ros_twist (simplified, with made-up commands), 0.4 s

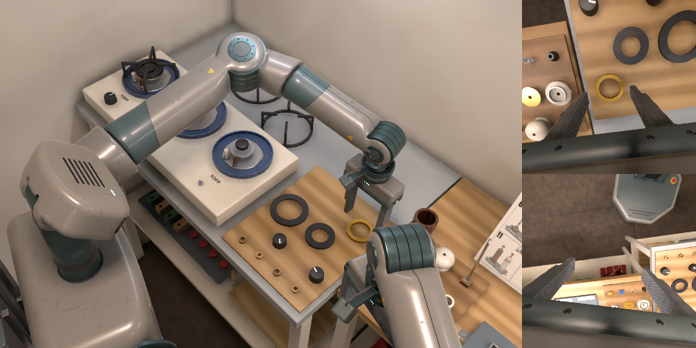R 432 -263 274, 0 0 -100, 0 100 0, 128. L 660 53 69, -1 1 -100, -28 96 1, 80. Base. Camera 108 -522 1135, 28 58 -77, 90 -44 0

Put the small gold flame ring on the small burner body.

right_twist: {linear: {x: 0.000, y: 0.000, z: 0.000}, angular: {x: 0.00, y: 0.00, z: 0.00}}
right_gripper: {position: 0.128}
left_twist: {linear: {x: 0.000, y: 0.000, z: 0.000}, angular: {x: 0.00, y: 0.00, z: 0.00}}
left_gripper: {position: 0.080}
cmd_vel: {linear: {x: 0.000, y: 0.000}, angular: {z: 0.000}}
